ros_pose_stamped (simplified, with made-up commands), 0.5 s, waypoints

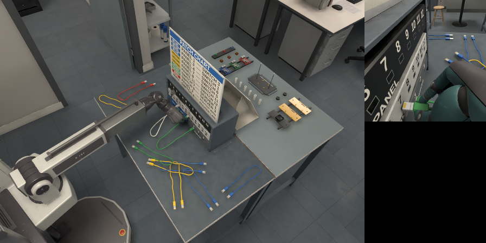R 845 -189 137, 61 -11 -78, -34 -93 -13, 0, tips 12 36 123, 17 60 122, 7 32 70, -8 29 63, -17 31 56. Base. Camera 117 -821 1400, 44 40 -80, 67 -74 0
pose: {position: {x: 0.8448, y: -0.1891, z: 0.1367}, orientation: {x: -0.926, y: 0.186, z: -0.328, w: 0.006}}
gripper: {position: 0.0000}
thumb: {thumb_x: 0.0124, thumb_y: 0.0362, thumb_z: 0.1232}
index: {index_x: 0.0172, index_y: 0.0598, index_z: 0.1219}
middle: {middle_x: 0.0070, middle_y: 0.0324, middle_z: 0.0698}
ring: {ring_x: -0.0075, ring_y: 0.0288, ring_z: 0.0633}
little: {little_x: -0.0171, little_y: 0.0307, little_z: 0.0562}
base: {forward: 0.0000, left: 0.0000, turn_left: 0.000}

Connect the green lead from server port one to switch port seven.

pose: {position: {x: 0.8472, y: -0.1905, z: 0.1362}, orientation: {x: -0.926, y: 0.186, z: -0.328, w: 0.006}}
gripper: {position: 0.0004}
thumb: {thumb_x: 0.0154, thumb_y: 0.0502, thumb_z: 0.1182}
index: {index_x: 0.0181, index_y: 0.0506, index_z: 0.1198}
middle: {middle_x: 0.0070, middle_y: 0.0322, middle_z: 0.0701}
ring: {ring_x: -0.0085, ring_y: 0.0288, ring_z: 0.0633}
little: {little_x: -0.0169, little_y: 0.0308, little_z: 0.0568}
